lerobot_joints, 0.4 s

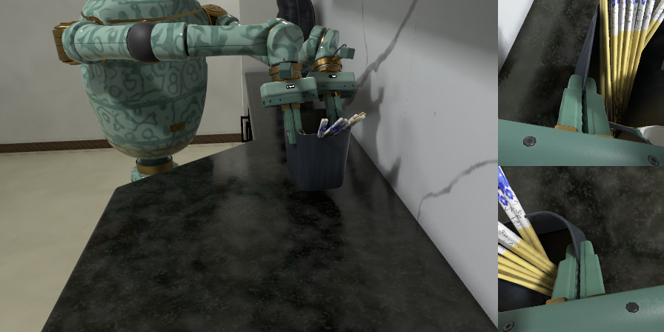R joints 104 4 -96 44 108 -99 110, 694 -105 147, 32 -17 -93, -60 -79 -6, 2. L joints 79 6 -46 58 75 -81 23, 717 17 152, 50 -44 -74, -61 -79 6, 2. Torso joints 297. Camera 1235 -818 479, -63 66 -40, 73 68 -3
{"right_j1.pos": 103.8, "right_j2.pos": 3.6, "right_j3.pos": -95.8, "right_j4.pos": 43.9, "right_j5.pos": 107.8, "right_j6.pos": -98.7, "right_j7.pos": 109.5, "right_grip.pos": 2, "left_j1.pos": 78.5, "left_j2.pos": 6.2, "left_j3.pos": -46.2, "left_j4.pos": 58.3, "left_j5.pos": 75.4, "left_j6.pos": -81.0, "left_j7.pos": 22.8, "left_grip.pos": 2, "t1.pos": 297.1}

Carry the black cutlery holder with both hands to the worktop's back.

{"right_j1.pos": 100.0, "right_j2.pos": -4.5, "right_j3.pos": -95.5, "right_j4.pos": 28.3, "right_j5.pos": 103.6, "right_j6.pos": -93.2, "right_j7.pos": 100.8, "right_grip.pos": 3, "left_j1.pos": 78.2, "left_j2.pos": 5.1, "left_j3.pos": -45.5, "left_j4.pos": 51.1, "left_j5.pos": 74.4, "left_j6.pos": -75.8, "left_j7.pos": 15.6, "left_grip.pos": 3, "t1.pos": 297.1}
